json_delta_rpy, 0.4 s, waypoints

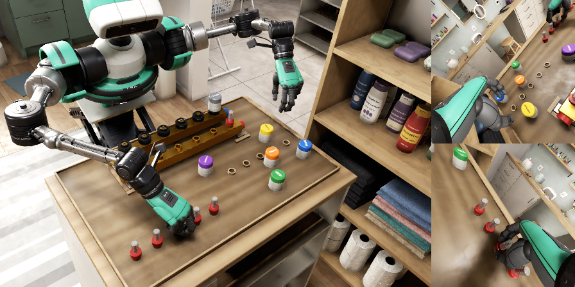R 713 -168 896, 0 0 -100, 86 51 0, 18, tips 16 32 123, 24 65 125, 5 66 125, -10 40 63, -21 39 56. L 575 307 1023, 0 -1 -100, -94 33 0, 47, tips 15 -16 124, 24 -78 125, 6 -78 125, -10 -40 66, -21 -39 59. Base. Camera 1216 -487 1707, -57 49 -66, 60 80 6

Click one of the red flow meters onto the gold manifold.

{"right": {"position": {"x": 0.1, "y": 0.0, "z": 0.5}, "grip": 0.04, "thumb": {"thumb_x": 1.9, "thumb_y": 25.8, "thumb_z": -11.0}, "index": {"index_x": -2.6, "index_y": -14.9, "index_z": -5.0}, "middle": {"middle_x": 0.0, "middle_y": -16.1, "middle_z": -6.1}, "ring": {"ring_x": 0.1, "ring_y": 1.0, "ring_z": -4.9}, "little": {"little_x": 0.1, "little_y": 0.7, "little_z": -3.6}}, "left": {"position": {"x": -0.1, "y": 0.0, "z": 0.2}, "grip": 0.50, "thumb": {"thumb_x": 0.3, "thumb_y": 0.1, "thumb_z": -0.1}, "index": {"index_x": 0.0, "index_y": -0.4, "index_z": -0.5}, "middle": {"middle_x": -0.1, "middle_y": -0.7, "middle_z": 0.1}, "ring": {"ring_x": 0.0, "ring_y": 0.0, "ring_z": -0.2}, "little": {"little_x": 0.3, "little_y": 0.0, "little_z": 0.0}}}
